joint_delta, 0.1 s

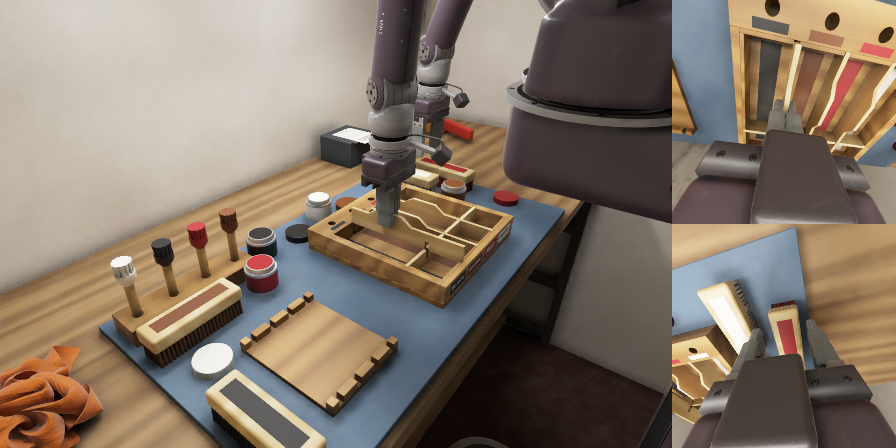R joints 20 62 22 71 0 25 -16, 484 -343 895, 1 0 -100, -7 -100 0, 62. L joints -32 53 29 90 3 9 29, 367 -2 890, -1 0 -100, 1 -100 0, 5. Torso joints 869. Base. Camera -7 579 1276, 56 -66 -50, -77 -64 -2

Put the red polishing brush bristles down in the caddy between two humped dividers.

R500499500501500500500500 L503504498497496498501495 B500500500
